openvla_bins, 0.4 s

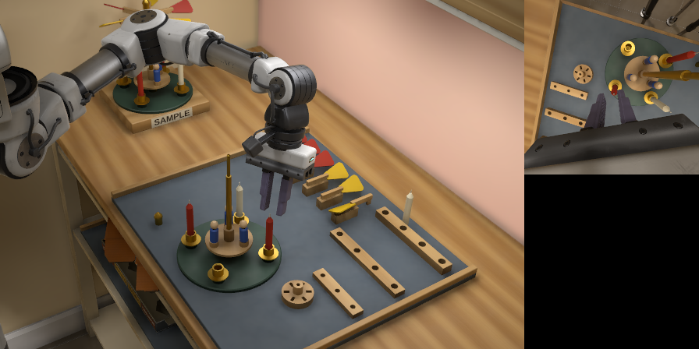R 20 55 1294, -13 91 40, -88 -29 37, 22. Base. Camera 973, 2 -80 -60

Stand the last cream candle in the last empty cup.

186 111 142 152 140 121 51 128 128 128
